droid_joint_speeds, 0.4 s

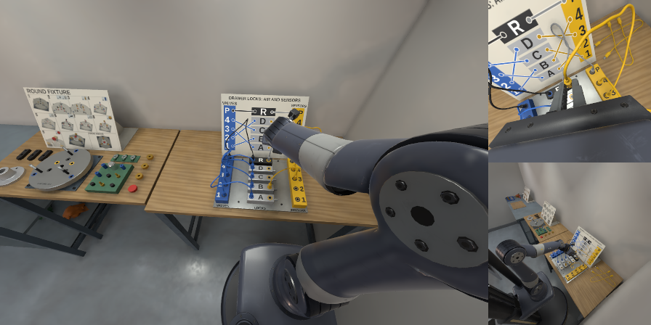R joints -16 7 111 -39 31 57, 488 50 208, 64 -15 -76, -22 -97 1, 13. Torso joints 502. Base. Camera 16 158 662, 63 4 -78, 6 -100 0

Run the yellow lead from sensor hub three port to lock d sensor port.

[-0.12, 0.36, 0.27, -1.23, -0.39, 1.33, 1.00, 0.000, 0.000, 0.000, 0.000]
